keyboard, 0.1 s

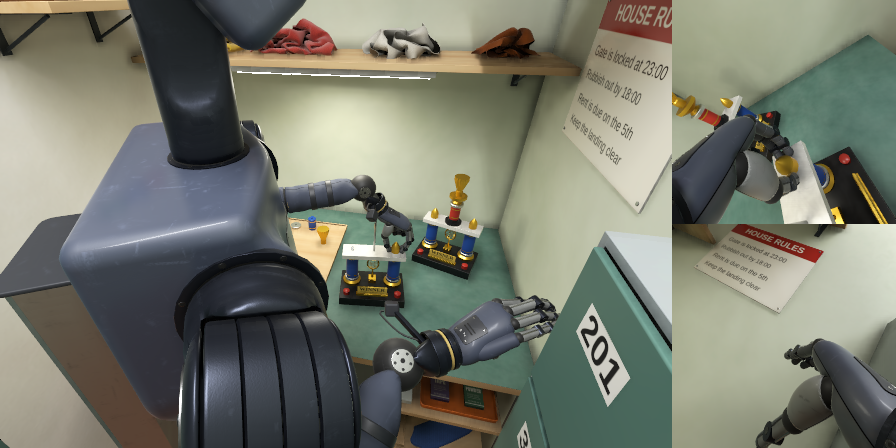R 293 464 378, 81 54 22, 52 -84 14, 96, tips 15 -12 123, 21 106 124, 4 106 125, -13 107 122, -28 104 102. L 172 634 824, 0 100 0, -100 0 0, 21, tips 16 -28 124, 24 -64 125, 7 -64 125, -10 -40 64, -21 -39 58. Base. Camera 1602, -1 55 83, 100 1 0

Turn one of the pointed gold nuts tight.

L> e7 x19 thumb 1 -7 -3 index 0 4 -1 middle 0 4 -1 ring 0 -1 -3 little -1 0 -2
